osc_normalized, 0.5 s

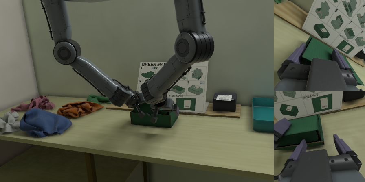R 318 -109 89, 77 1 -64, 1 -100 0, 94. L 388 44 102, 89 3 -45, 19 -93 32, 93. Base. Camera -816 -460 525, 88 39 -26, 39 -92 -8

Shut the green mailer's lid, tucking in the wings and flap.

[-0.025, 0.001, -0.033, 0.000, 0.000, 0.000, -1.00, -0.035, -0.010, -0.012, 0.072, -0.129, -0.046, -0.99, 0.000, 0.000, 0.000]
